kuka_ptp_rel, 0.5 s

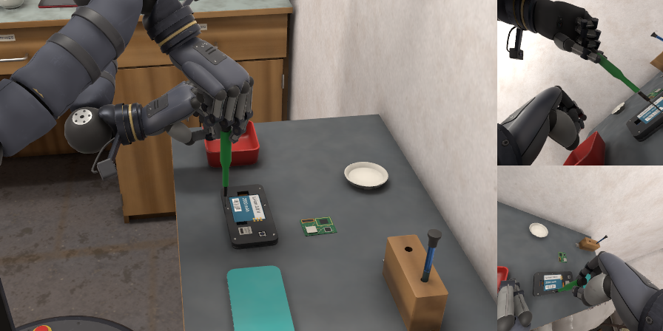R joints 10 12 -46 118 -21 -104 60, 421 -93 1025, 0 -7 -100, 93 -37 2, 2, tips 15 35 124, 16 59 125, 6 45 63, -10 43 56, -22 42 50. L joints 15 11 -89 78 -79 -96 103, 414 21 962, 84 25 -49, -51 3 -86, 0, tips 21 -44 80, 18 -48 125, 6 -43 74, -10 -40 67, -22 -39 60. Torso joints 920. Base. Camera 509 -868 1489, -6 83 -56, 100 7 -1

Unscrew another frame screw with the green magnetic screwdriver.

R: PTP_REL {A1 -0.65, A2 0.52, A3 -0.58, A4 0.47, A5 -1.24, A6 1.16, A7 0.95}
R: GRIP(0.0)
